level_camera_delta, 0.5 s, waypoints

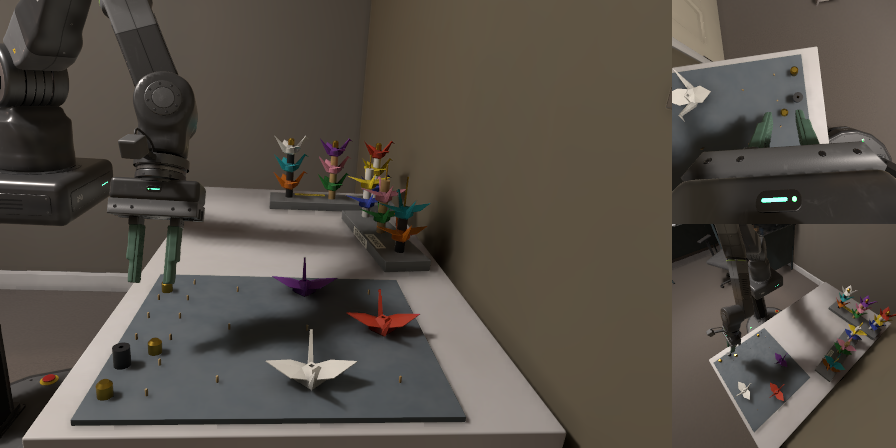R -218 264 560, 2 91 -42, -100 0 -5, 33. Base. Camera 381, 2 31 95, 100 -7 0

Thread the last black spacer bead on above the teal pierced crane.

R473524462500508500500 B500500500
